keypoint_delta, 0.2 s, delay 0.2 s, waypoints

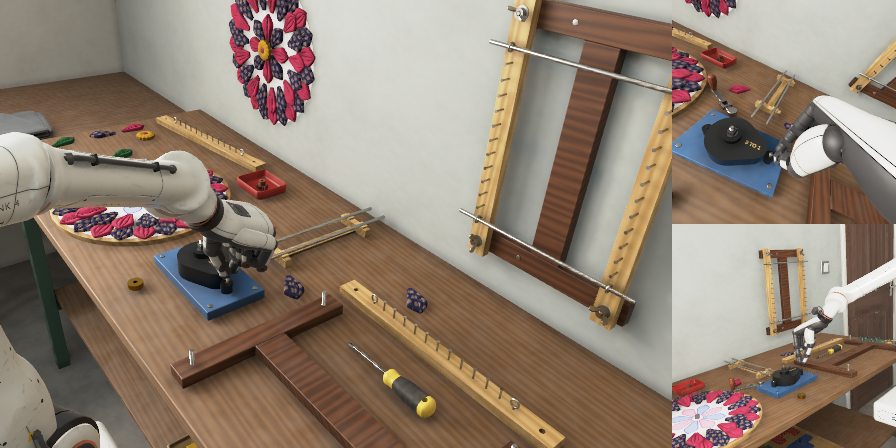R -162 641 921, -16 97 20, 78 0 63, 0, tips 21 55 176, 24 72 177, 9 62 94, -14 59 84, -31 58 76. Base. Camera 1524, 3 50 86, 100 -5 0

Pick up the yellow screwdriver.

R504469493511506476518506482t500502499i501497499m500500500r500500500l501499501 B500500500
